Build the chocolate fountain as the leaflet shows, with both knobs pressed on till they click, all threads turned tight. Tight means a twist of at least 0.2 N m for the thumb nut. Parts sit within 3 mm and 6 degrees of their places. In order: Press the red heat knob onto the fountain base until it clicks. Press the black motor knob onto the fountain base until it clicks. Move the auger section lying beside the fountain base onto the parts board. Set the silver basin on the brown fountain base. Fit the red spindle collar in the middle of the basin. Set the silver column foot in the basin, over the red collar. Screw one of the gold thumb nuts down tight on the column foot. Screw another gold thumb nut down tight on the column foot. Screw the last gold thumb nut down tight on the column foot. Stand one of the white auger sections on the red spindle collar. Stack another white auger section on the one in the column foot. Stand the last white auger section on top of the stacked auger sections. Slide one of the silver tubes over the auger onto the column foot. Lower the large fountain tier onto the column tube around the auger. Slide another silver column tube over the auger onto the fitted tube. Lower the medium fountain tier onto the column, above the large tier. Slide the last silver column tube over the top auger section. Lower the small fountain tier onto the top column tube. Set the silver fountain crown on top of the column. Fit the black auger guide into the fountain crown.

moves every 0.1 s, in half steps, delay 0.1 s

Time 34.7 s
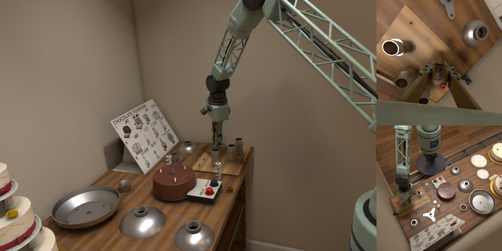C519 R525650597496599516480484597023e563478513

R500514500
hold
hold
hold
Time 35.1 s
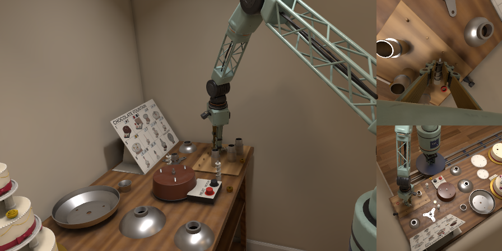C519 R525653597496599517480483596023e563480515

hold
R500504500
R500508500
R500510500
R500508500
hold
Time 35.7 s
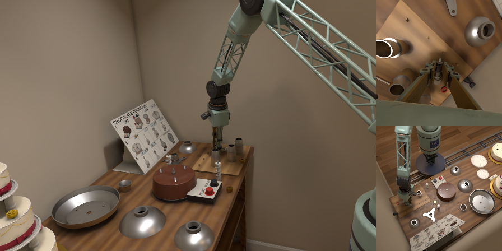C519 R525655598496599517480483597023e562481515

hold
R500500500
hold
hold
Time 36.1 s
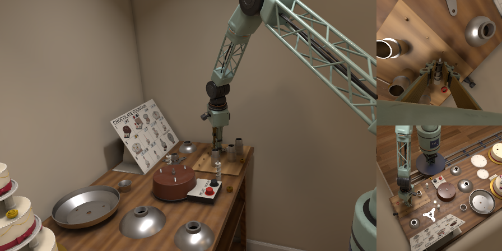C519 R525655598496599517480483596023e562481515

hold
R500500500500500500510
hold
hold
hold
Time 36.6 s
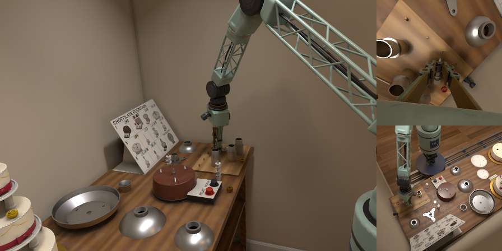C519 R525655598496599517480483596033e562481515

hold
hold
R500494498
R501480496
R498462490
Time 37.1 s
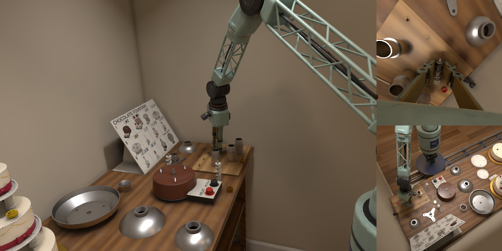C519 R525655597496599517480483596033e562481515

R494444483500496500500
R487440478500492500500
R483448475502490500500
R476464472502486500500
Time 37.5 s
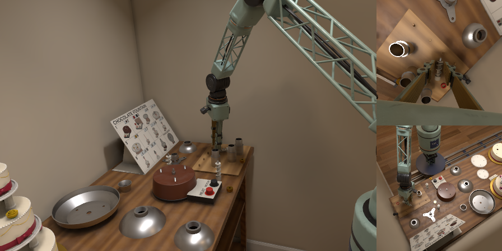C519 R524644594495598517477482596033e564473509

R471472469502482500500
R462470465502476502500
R450470453502470502500
R439470441505466503500
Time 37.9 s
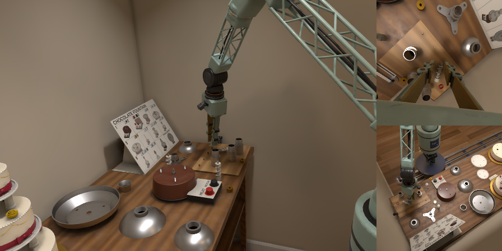C519 R518637588493598519465479592033e562466502

R432470438505464503500
R432474436503462504503
R428480437503462505500
R427482435503462505500
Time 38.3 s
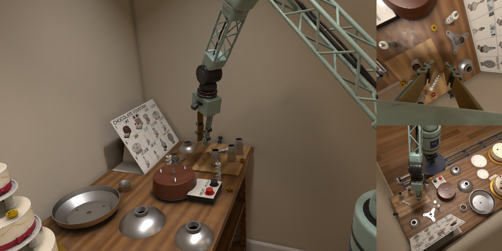C519 R503630574485597521441475577033e557459491

R425486434503462505500
R425488436501462506500
R425492436502462508500
R425494436500460508500
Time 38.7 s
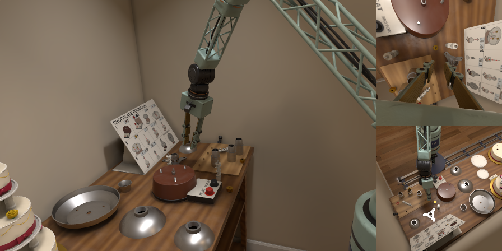C519 R487627560477596519423470557036e552456483

R423496434500460508500
R424498436500462508500
R424500436500462508500
R424500436500460510500
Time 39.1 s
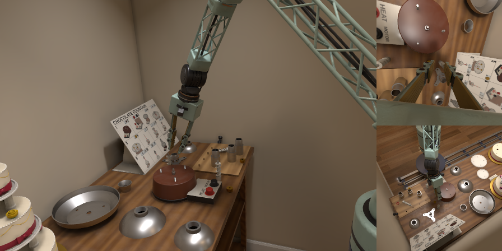C519 R474627548470594514413467536036e548455480

R424504436498460511500
R424506438498462511500
R422510437498462509500
R422510438498460509500
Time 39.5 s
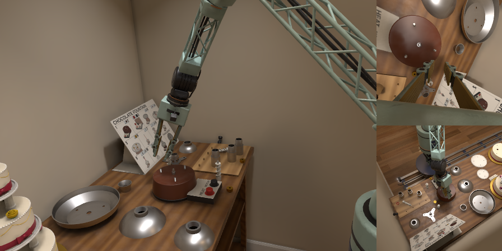C519 R458627534463593505408462511036e542457477

R422514438498460511500
R424516440496462511500
R425520442496464509500
R430524449496466509500
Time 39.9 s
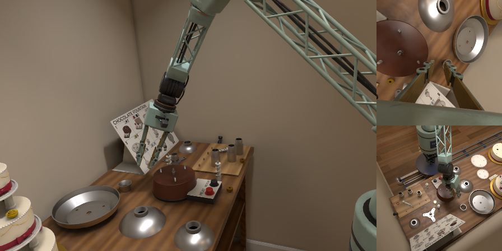C519 R440630520458591492411458482036e531465475

R442526455496470509500
R452522463496474509500
R461522471497480507500
R467524476497484505500
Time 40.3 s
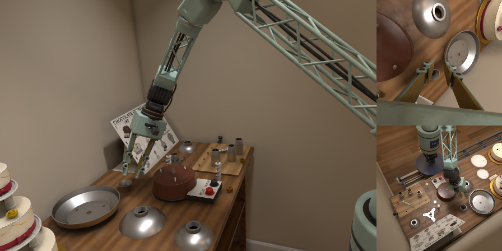C519 R430635511458589483417454467036e525470476

R467530476497488505500
R467534480499492504500
R474532485
R484526491498498502500
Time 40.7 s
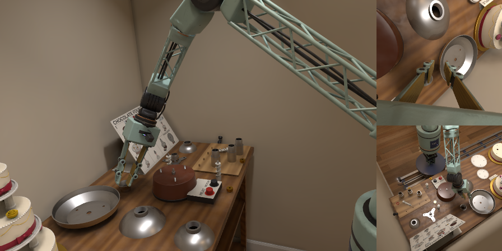C519 R423641506458588478422453459036e519477477

R491518494
R493516495
R495510497
hold
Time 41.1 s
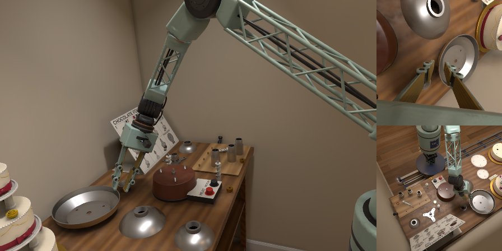C519 R420646504458588477423452459036e516481477

R498500500
hold
hold
hold
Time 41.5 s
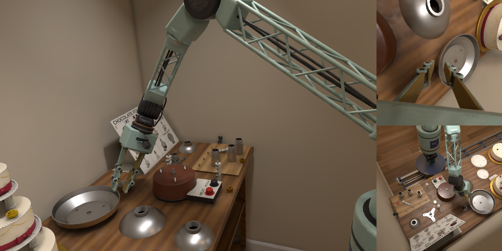C519 R420646505457587477423452459036e516482477

R495512497502500500500
R490526492
R486536491
R486536493
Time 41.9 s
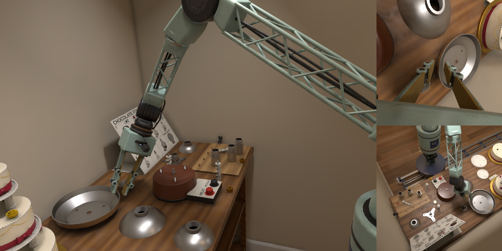C519 R418650503458588477423452459036e513485477

R489528494
R491520494
R495508497
hold
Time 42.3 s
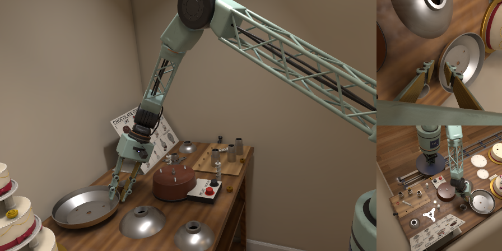C519 R416655502458588478423452459036e511488477

hold
R500500500500500500464
R500502500
hold
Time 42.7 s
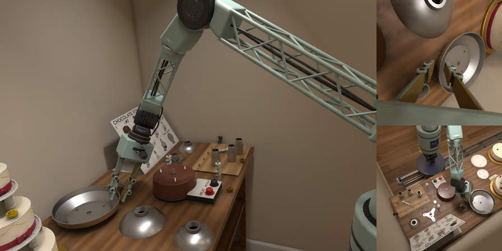C519 R416655502458588478423452459036e510488477

hold
hold
hold
hold
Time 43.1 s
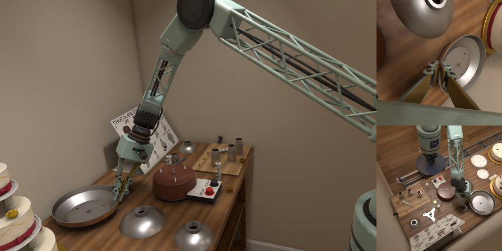C519 R416655502458588478422453458008e510488477

hold
R500482500
R502464502
R516442507
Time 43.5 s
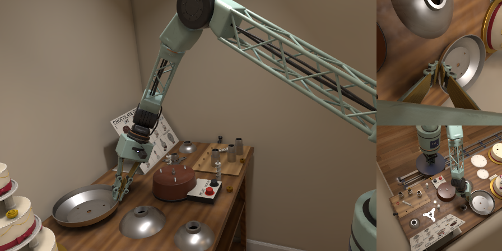C519 R416652502459589478422454458008e511486476

R535430513
R562428522
R580432532
R593440536496500503500
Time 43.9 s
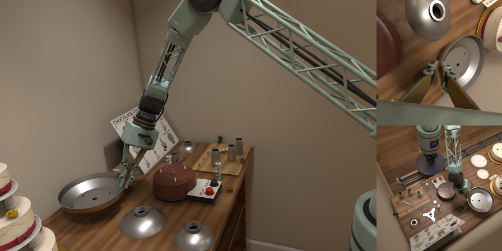C519 R425640505459589479422454458008e518477475

R599446537
R599450537498500500500
R600454539
R602456538
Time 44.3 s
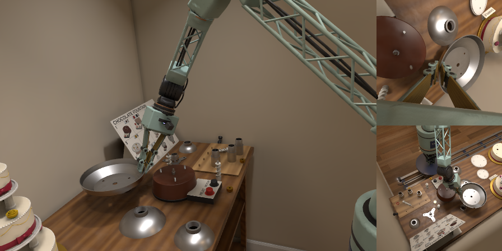C519 R445630513459589479422454458008e533465478

R604458540
R606462537498500500500
R606466539
R606472539
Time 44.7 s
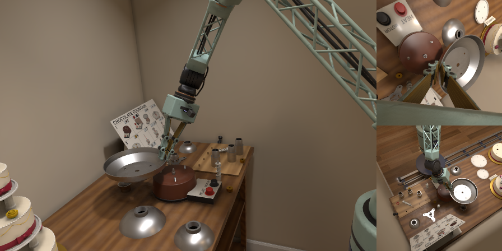C519 R467622521460589479422455458008e548456481

R606474539
R599482537
R589490535
R573502528498500500500
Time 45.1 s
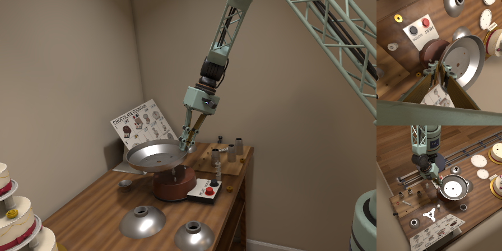C519 R488618529460589479422455458008e562451484

R558510523
R535524513
R518528507
R505524503
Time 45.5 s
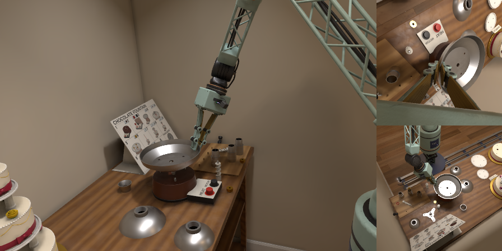C519 R499623533461590479421456458008e567452489

R502516502
R500508500
R500504500
hold
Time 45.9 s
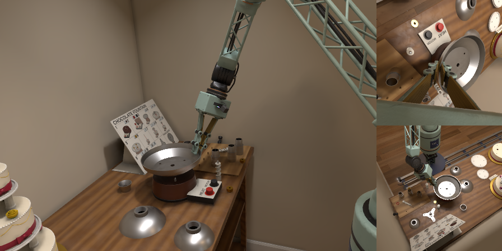C519 R499625533461590479421456458008e566454491

R500496502497500507500
R500496500
R500496500497500507500
hold
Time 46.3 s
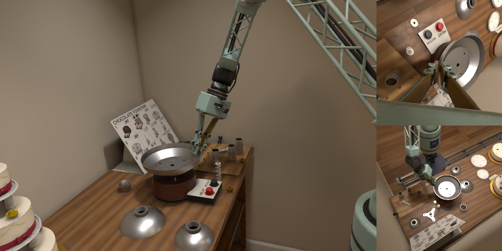C519 R499626533460589479421455458008e567454491

hold
hold
R502498500497498507500
R502500502497496507500
R500502502496494509500
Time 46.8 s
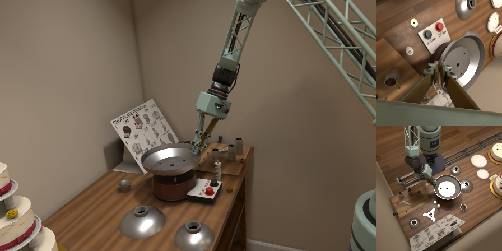C519 R499626533460589478422454457008e567454491

R498504502495492507500
R500506502497492507500
R500506502
R500506500499500506500
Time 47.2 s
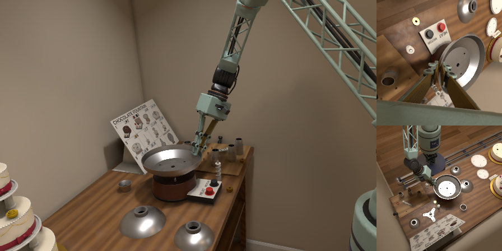C519 R499628533459588475426452453008e566457494

R500506500
R502508500
R502508500497498505500
R500508500
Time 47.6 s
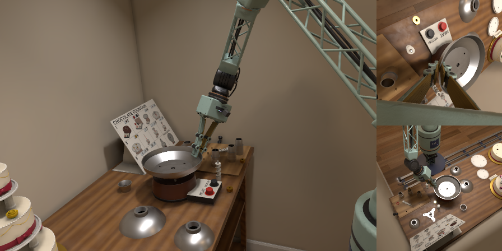C519 R499630533459588475426452453008e566458495

R500508500
R500506500
R500508500
R502508500
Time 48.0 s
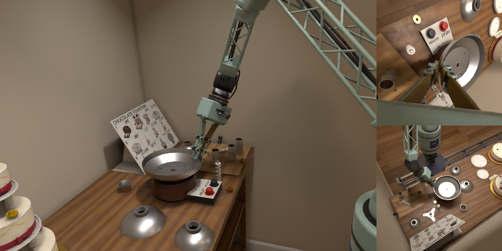C519 R499632533459588475426452453008e565460497

R502508500
R500506500
R500506500
R500506500
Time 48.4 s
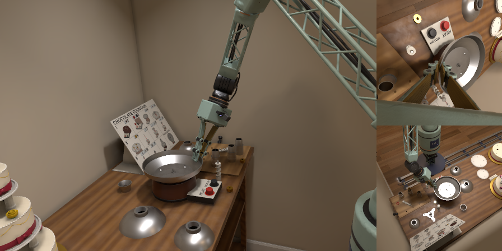C519 R499634533459588475426452453008e565461498

R500502500
hold
R500500500
R500500500498500502500
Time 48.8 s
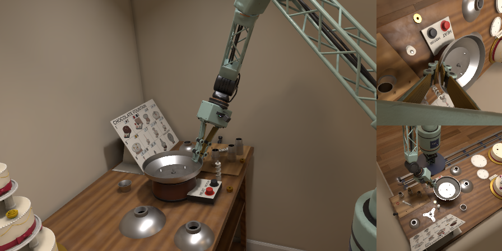C519 R499635533458587475426451453008e565462499

R500496500497500505500
R500496500499500504500
hold
hold
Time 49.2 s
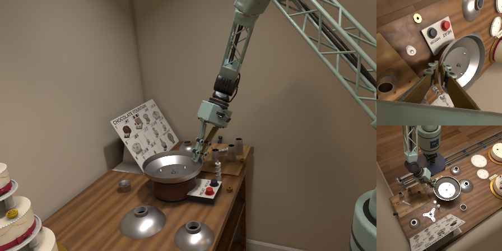C519 R499635534458587475426451453008e565462499

hold
hold
R500500500500500500522
hold
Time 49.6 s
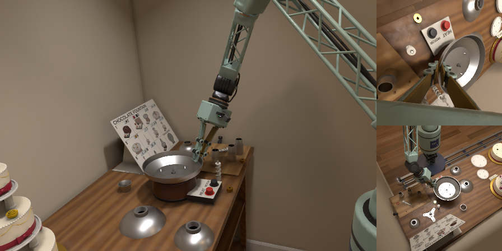C519 R499635533459588475426452453008e565462499

hold
R502502502498500502500
hold
R502486502
